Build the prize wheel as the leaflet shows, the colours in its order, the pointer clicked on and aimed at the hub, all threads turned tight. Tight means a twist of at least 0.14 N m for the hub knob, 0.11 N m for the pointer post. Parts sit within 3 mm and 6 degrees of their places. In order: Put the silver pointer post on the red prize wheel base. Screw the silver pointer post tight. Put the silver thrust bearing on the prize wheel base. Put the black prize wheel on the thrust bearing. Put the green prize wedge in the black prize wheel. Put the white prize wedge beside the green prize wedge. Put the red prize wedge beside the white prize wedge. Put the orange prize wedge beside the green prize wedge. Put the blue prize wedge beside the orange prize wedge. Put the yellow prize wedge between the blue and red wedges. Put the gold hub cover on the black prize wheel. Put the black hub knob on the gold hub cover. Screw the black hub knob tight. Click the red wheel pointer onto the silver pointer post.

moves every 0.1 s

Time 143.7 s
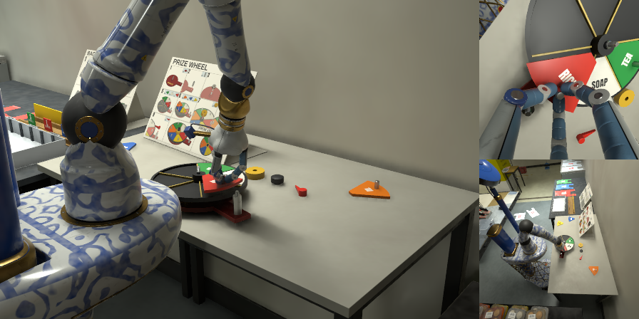C520 R489619547482595526548486586007t500488646i510505646m489506646e485493487

R499502503497500499500
R498505505495500498500
R498506506495500498500
R499505503497500499500
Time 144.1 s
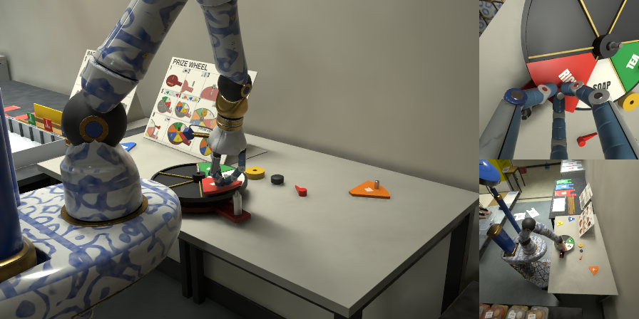C520 R488622549484597520548490587007t500488646i510505646m489506646e483493493

R500504501
R500504501
R498503502
R498502502501500501500
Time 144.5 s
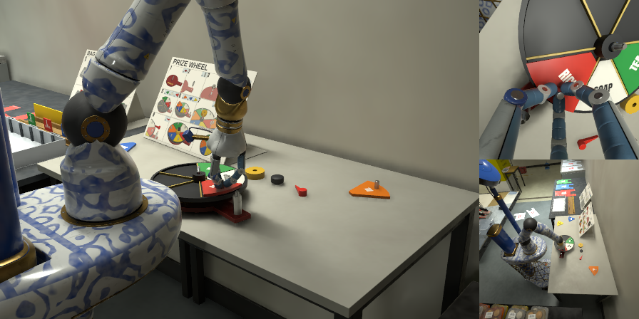C520 R488623550484597520548490587007t500488646i510505646m489506646e484494495

R498501501502500502500
R499501501503500502500
R500502500503500502500
R501503499502500502500i490495495m510493494
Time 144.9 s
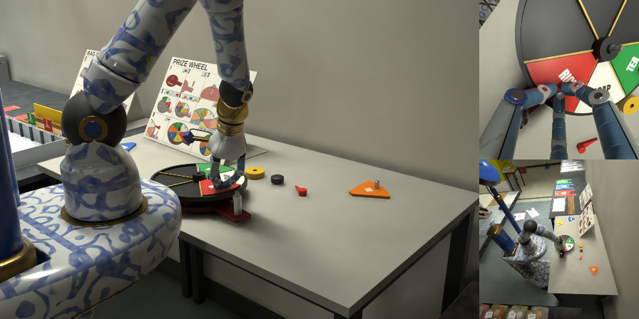C520 R487624550481595523548488587007t500488646i510505646m489506646e487496493

hold
R500500500501500500500
hold
hold
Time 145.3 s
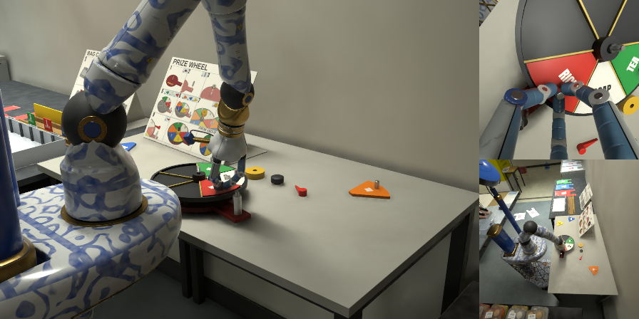C520 R487624550481595524548488587007t500488646i510505647m489506646e488497492

Rt500507496i493496496m508494495
R500499499t500502499i497498499m503498499
R500498499t500499500i501500500m499500500
R500496500t500499500i501501500m499501500
R500491500500501500500t500498500i502501500m499501500
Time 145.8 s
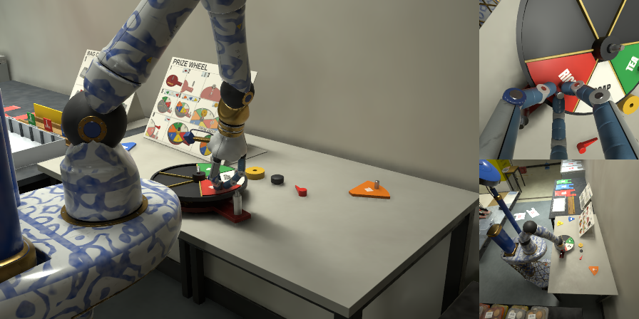C520 R487624550481595524548488587011t500486647i511506647m488506647e488496492

R504484501499503500500t500498500m498501500
R519478504498509499500t500495500i505503500m496503500
R536476509497517498500t500494500i506504500m495503500
R550483512496523497500m496503500
